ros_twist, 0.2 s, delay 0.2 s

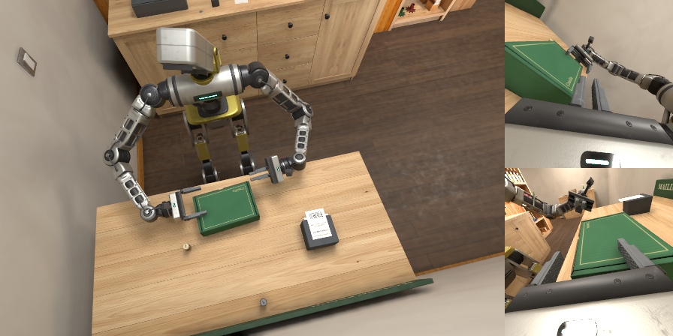R 474 -126 86, -8 99 -13, 100 8 2, 101. L 438 105 128, 10 -99 3, -86 -7 51, 13. Base. Camera 873 43 1132, -43 6 -90, 23 97 -4

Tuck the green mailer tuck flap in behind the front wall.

right_twist: {linear: {x: 0.000, y: -0.002, z: -0.011}, angular: {x: 0.00, y: 0.00, z: 0.00}}
right_gripper: {position: 0.105}
left_twist: {linear: {x: 0.000, y: 0.000, z: 0.000}, angular: {x: 0.00, y: 0.00, z: 0.00}}
left_gripper: {position: 0.013}
cmd_vel: {linear: {x: 0.000, y: 0.000}, angular: {z: 0.00}}
